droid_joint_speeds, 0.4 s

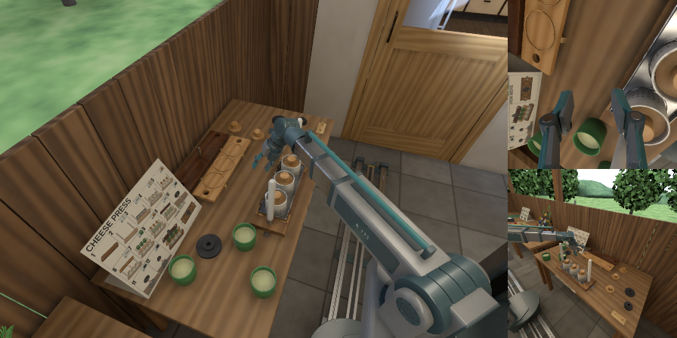R joints 44 88 86 86 20 -76 19, 594 -417 202, 38 9 -92, -83 -39 -39, 44. Torso joints 682. Base. Camera 329 331 1030, 25 -64 -73, -93 -36 -1

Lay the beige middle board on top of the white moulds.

[0.02, -0.25, 0.066, 0.066, 0.56, 0.59, 0.03, 0.54, 0.000, 0.000, 0.000, 0.000]
